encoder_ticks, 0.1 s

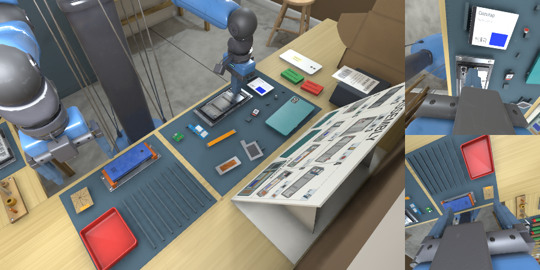R joints -1 3 106 0 -109 1, 448 -206 171, 0 0 -100, 0 -100 0, 94. L joints 13 -12 97 0 -85 79, 344 278 34, -1 0 -100, 100 4 -1, 0. Torso joints 845. Base. Camera 795 -123 581, -52 30 -80, 55 84 -4
2032,2081,3254,2048,809,2064,94,2198,1909,3148,2047,1083,2948,0,845,0,0,2048

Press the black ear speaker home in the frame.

2032,2081,3254,2048,809,2064,94,2196,1910,3144,2047,1086,3007,0,845,0,0,2048
